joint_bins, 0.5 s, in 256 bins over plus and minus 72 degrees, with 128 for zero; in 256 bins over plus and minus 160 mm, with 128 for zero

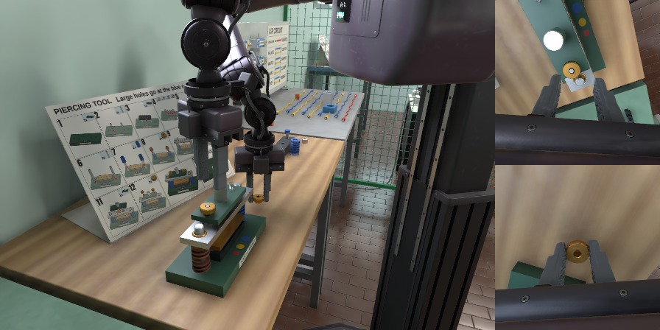R joints 80 37 -128 124 -56 -30 -94, 257 -145 37, 0 0 -100, -100 9 0, 26. L joints 111 18 -121 115 -60 8 -146, 382 50 187, 0 0 -100, -50 86 0, 38. Torso joints 815. Base. Camera 422 571 427, -17 -90 -39, -98 19 0

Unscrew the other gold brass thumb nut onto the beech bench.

119 130 132 122 130 124 120 38 119 123 123 120 133 121 125 89 127 128 128 128
